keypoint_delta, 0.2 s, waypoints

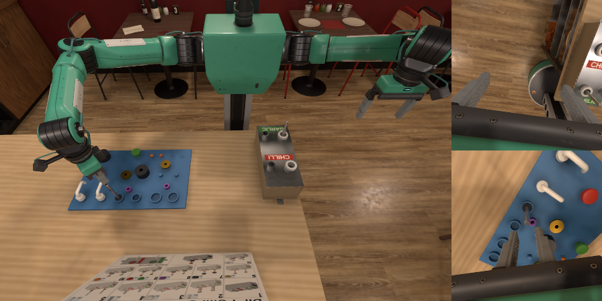R -407 589 354, 0 100 0, -69 0 72, 26. L 466 440 483, 0 100 0, -100 0 0, 110. Base. Camera 758, -1 79 62, 100 1 0

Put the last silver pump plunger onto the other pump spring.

R496506499498500499498500499 L500500500501500500501500500 B500500500
